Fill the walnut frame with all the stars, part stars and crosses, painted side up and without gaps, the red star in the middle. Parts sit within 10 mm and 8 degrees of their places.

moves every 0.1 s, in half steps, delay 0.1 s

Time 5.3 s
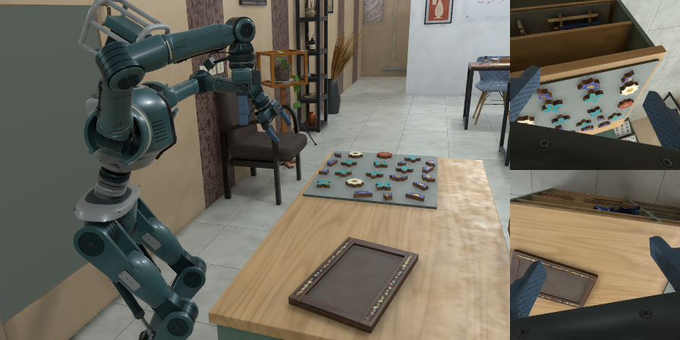C518 R491559530499600500501500600110e427518494 L526609684556582508552458574110e438559730

L526494481548570469500
L521492478553570466500
L516492473557570465500
L508488467561570464500
L503486462566572461500e482518509
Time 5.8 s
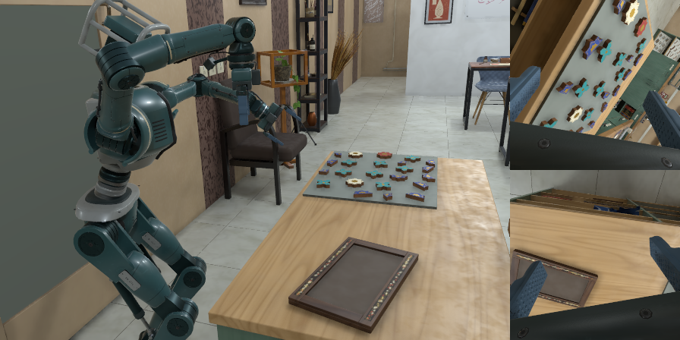C518 R491559530499600500501500600110e427518494 L533607678580560495560420503110e434563732

L496482451569574456500e482522509
L488476443574576451500
L479472431579578443500
L470466423581582435500
L463464418577584429500
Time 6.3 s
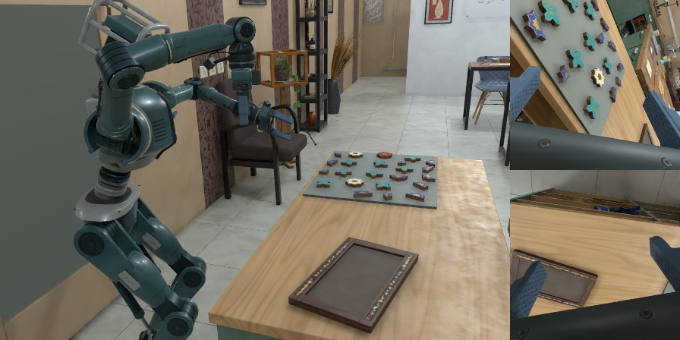C518 R491559530499600500501500600110e427518494 L531602666588537468505429430110e429566734

L456466422571582431500
L454474433565576436500
L453482446559572440500
L455496462557566447500
L460508479557562455500
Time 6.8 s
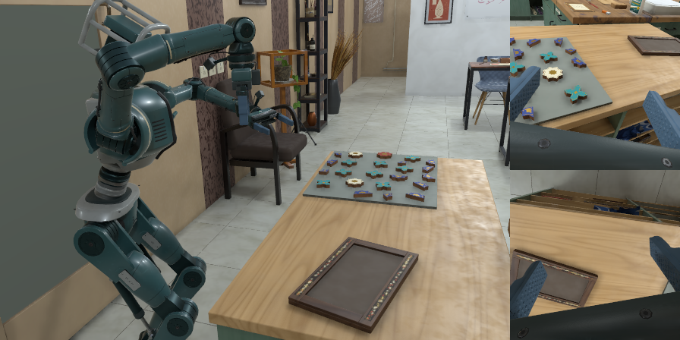C518 R491559530499600500501500600110e427518494 L519594644560523423420515442110e429567734

L464516495556560461500
L468526512556556468500
L474530529557552471500
L480534544558548475500
L485534557557542480500
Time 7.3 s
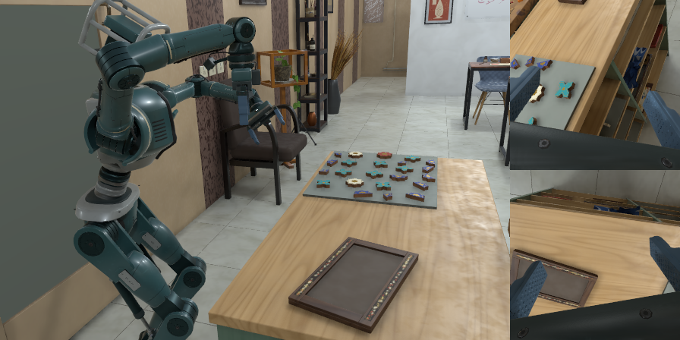C518 R491559530499600500501500600110e427518494 L509599645526551418421560512110e433563733

L490530566554538486500e509494496
L494524574553534491500
L499518579552528493500
L499510581549524496500
L499504579545520499500
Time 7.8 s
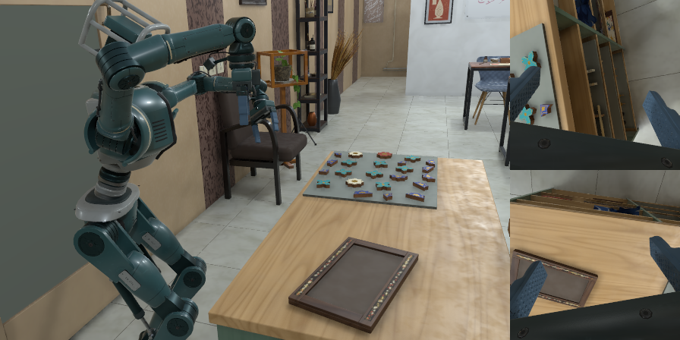C518 R491559530499600500501500600110e427518494 L507606664510584447443549566110e436560731

L500500576541518500500
L499494570537514501500e507496496
L498490565534510504500
L498488558530508505500
L498488548526506504500
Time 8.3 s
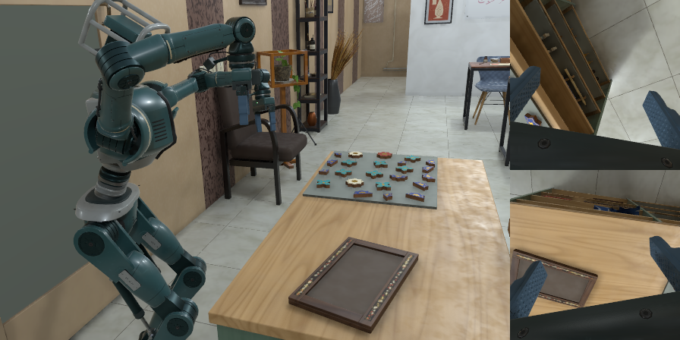C518 R491559530500600500501500600110e427518494 L506605684504598481456519588110e437557730

L498488540519504503500
L498490532515504502500
L498492523511502503500
L500494515509500502500
L500498506
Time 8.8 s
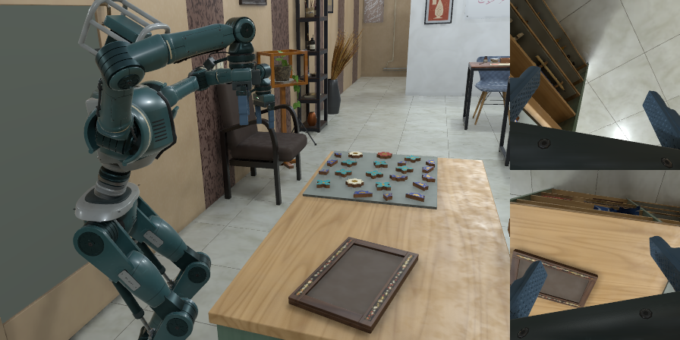C518 R491559530499600500501500600110e427518494 L506602695500600498459502591110e438556729

hold
L500500500
hold
hold
B501500498
B504499492
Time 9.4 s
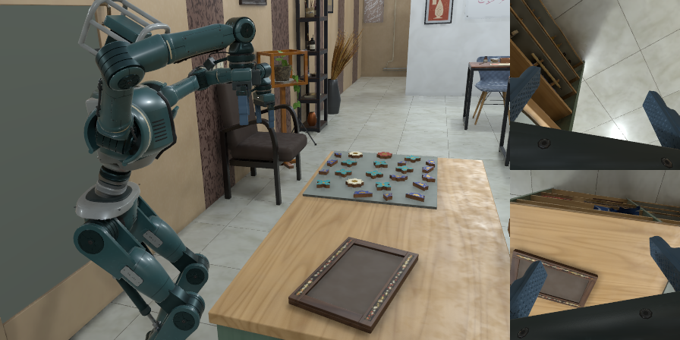C518 R491559530499600500501500600110e427518494 L506602696500600500459500591110e438555729

B507498482
B511496472
B515495463
B519493456
B522492448
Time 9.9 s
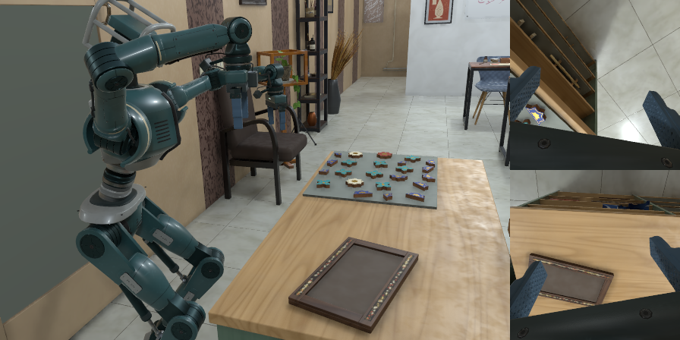C518 R489559518500600500511500599110e422518489 L520602682500600500469500595110e453555723

L500500500 B524491441
B527491435
B529490430
B530489426
B531488423
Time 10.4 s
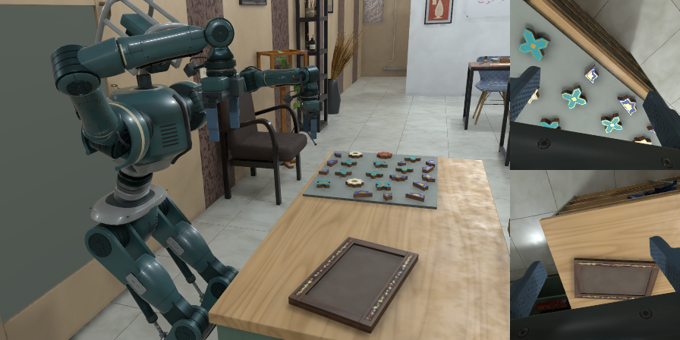C518 R479559490500600500535500594110e408518479 L549602641500600500492500600110e492555699

B533487420
B533487420
B532488421
B532488422
B531488425
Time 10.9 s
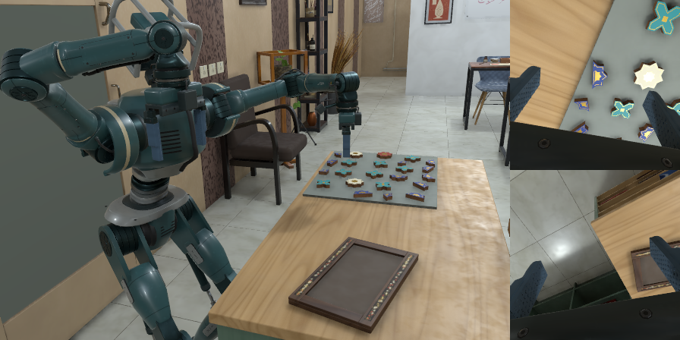C518 R457559460500600501562500579110e387518470 L570602583500600500523500597110e533555655

B530489427
B527490432
B525491439
B522492446
B520493452
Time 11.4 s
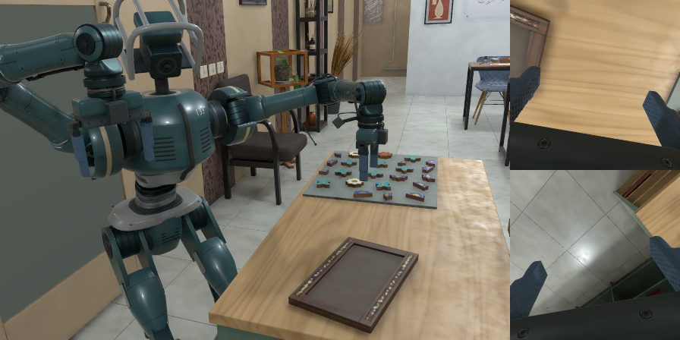C518 R433559440500600501580500560110e366518469 L573602530500600500547500588110e556555608

B516495461
B513496470
B509497479
B505498488
hold
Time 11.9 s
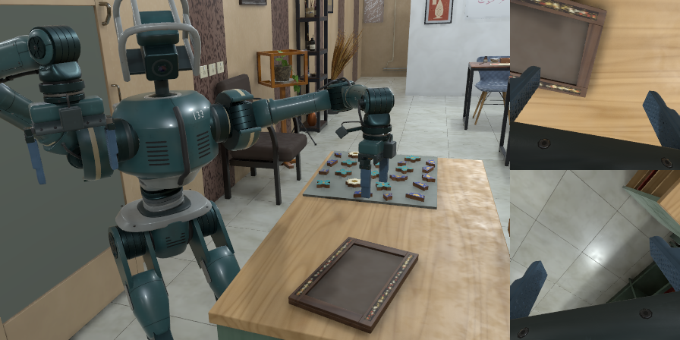C518 R420559433500600501586500550110e356518470 L570602506500600500557500582110e563555581

hold
hold
hold
hold
E505501
E524506
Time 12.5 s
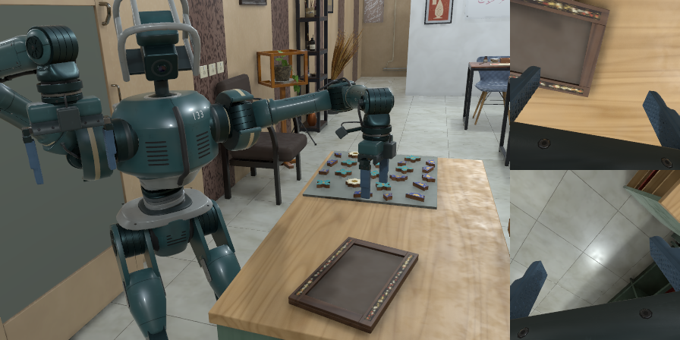C518 R419559433500600501587500550110e355518470 L569602505500600500558500582110e564555580

E555513
E589520
E616526
E631529
E630529
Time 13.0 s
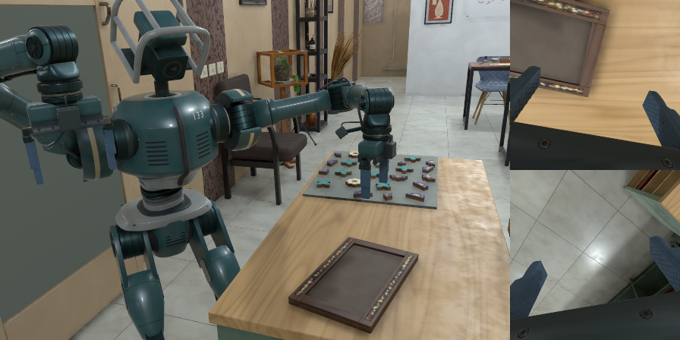C518 R419559433500600501587500550110e355518470 L569602505500600500558500582110e564555580

E615526
E586520
E551512
hold
hold
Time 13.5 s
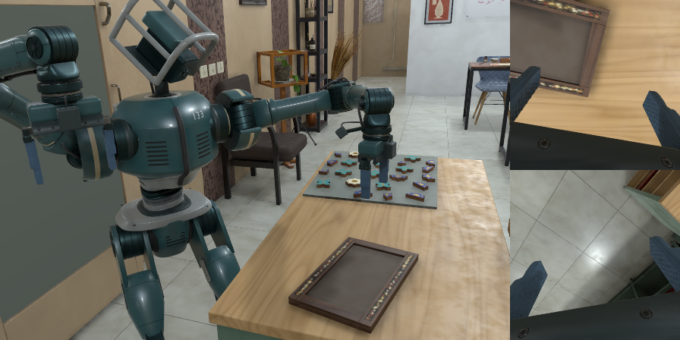C518 R419559433500600501587500550110e355518470 L569602505500600500558500582110e564555580

hold
hold
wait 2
L500520500500500500460
L500544500500500500460
L500568500500500500460
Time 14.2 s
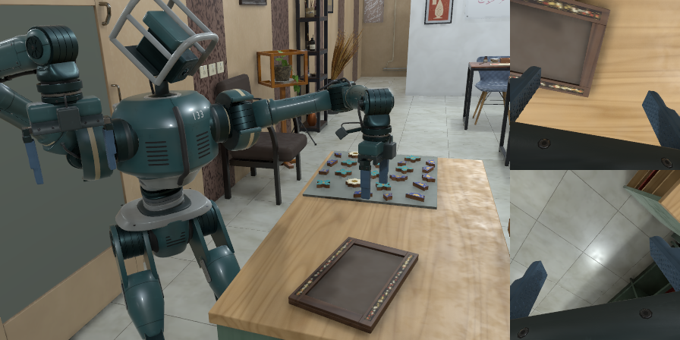C518 R419559433500600501587500550110e355518470 L569603505500600500558500582104e564556580

L500582500500500500460
L499584498500500500460
L499582498500500500463
L500572500
L500558500
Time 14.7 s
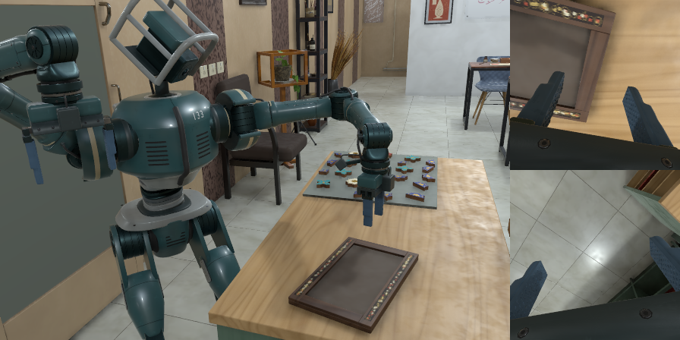C518 R419559433500600501587500550110e355518470 L569625505500600500558500582059e565562580

L502544499
L500530500e500500494
L500516500
hold
hold
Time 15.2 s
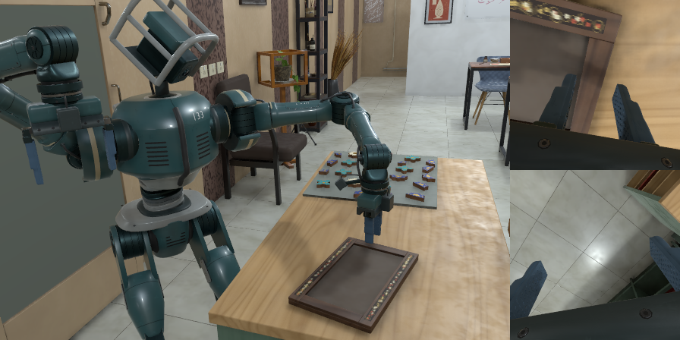C518 R419559433500600501587500550110e355518470 L569636505500600500558500582040e565564578

hold
L489502506
L480504509
L482508509
L489514506
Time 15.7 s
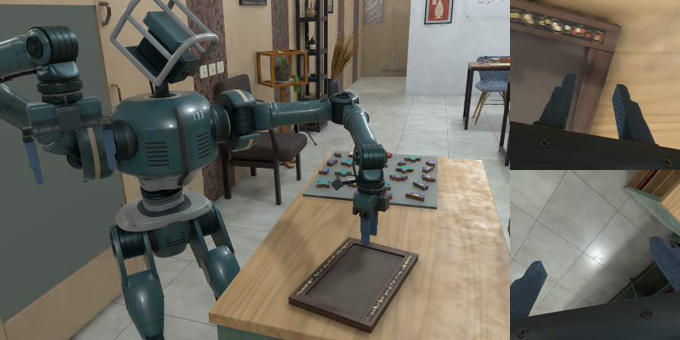C518 R419559433500600501587500550110e355518470 L567636506500600500558500582040e565564580

L493520505
L494522502
L498516501
L500510500
hold
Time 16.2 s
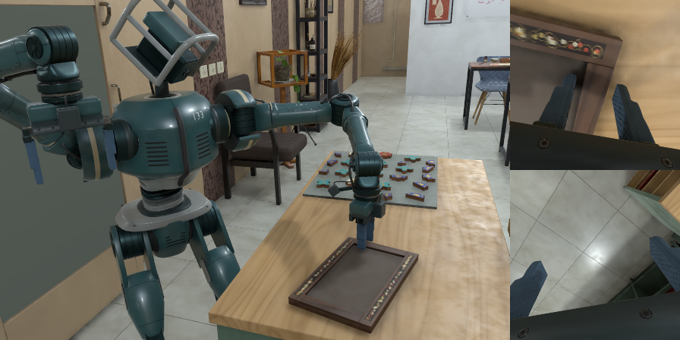C518 R419559433500600501587500550110e355518470 L565641507500600500558500582040e565566580

hold
L500500500500500500460
hold
hold
hold
hold
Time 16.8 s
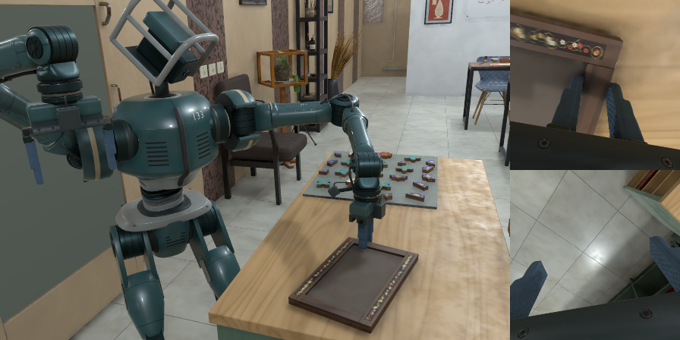C518 R419559433500600501587500550110e355518470 L565641507500600500558500582026e565566580

hold
L501500502
L503500514
L507500531
L510500552
L512500562
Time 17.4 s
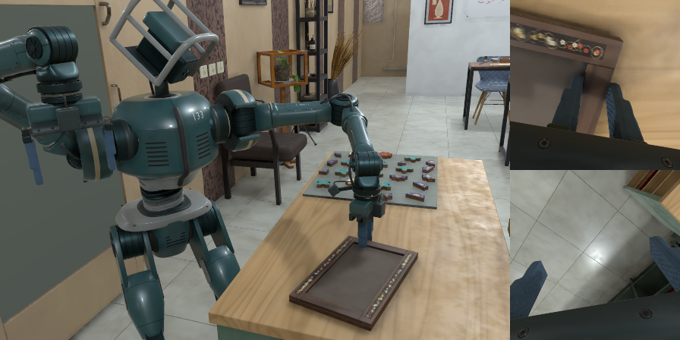C518 R419559433500600501587500550110e355518470 L566641510500600500558500582026e564566583

L514500567
L515500569
L513500570
L513500570
L513500570
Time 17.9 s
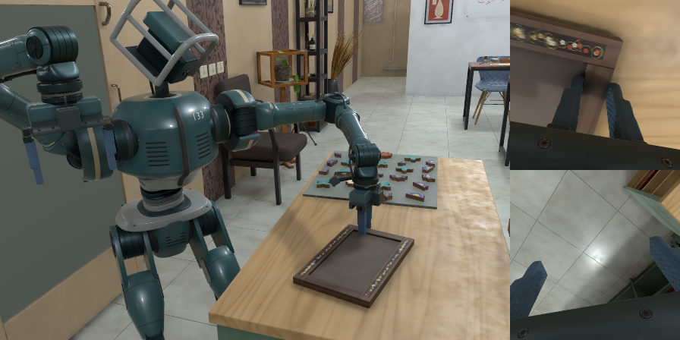C518 R419559433500600501587500550110e355518470 L569641528500600499558500582026e561568601

L515500569
L515500569
L512500568
L513500570
L515500569
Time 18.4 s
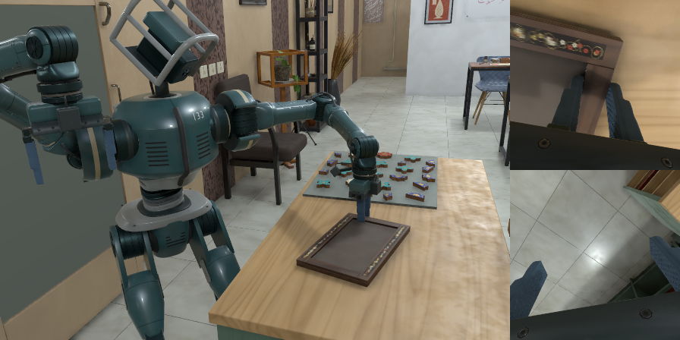C518 R419559433500600501587500550110e355518470 L573641547500600499558501581026e552570618

L513500564
L510500556e467510538
L507500542
L507500530502500499510
L504500516502500499508
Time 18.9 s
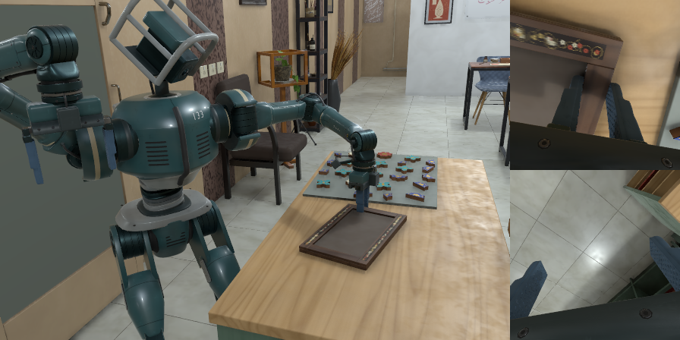C518 R419559433500600501587500550110e355518470 L576641563500600499558501581026e543572630

hold
L500500500
L500498500
L500486500
L503472501500498500500
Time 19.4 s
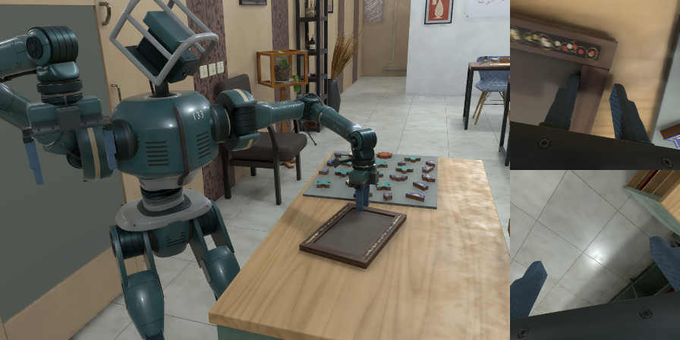C518 R419559433500600501587500550110e355518470 L577641565500600500558500581034e542572631

L512462509500488500500
L523460515500476500500
L542460527500468500500
L556464537500464500500e498508501
L565472544500462500500
